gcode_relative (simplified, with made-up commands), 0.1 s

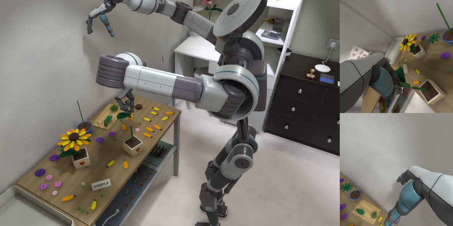R 805 -134 633, 0 0 -100, 100 0 0, 119, tips 21 -14 152, 30 130 154, 6 130 155. L 556 113 308, -30 23 -93, -52 -85 -4, 2, tips 21 -36 154, 26 -62 154, 9 -54 86. Base. Camera -27 1146 1271, 24 -73 -64, -95 -31 0

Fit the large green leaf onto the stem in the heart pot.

T2 G91 G1 X-0.4 Y1.6 Z-4.0 A0.1 B-0.2 C0.9 S0.0
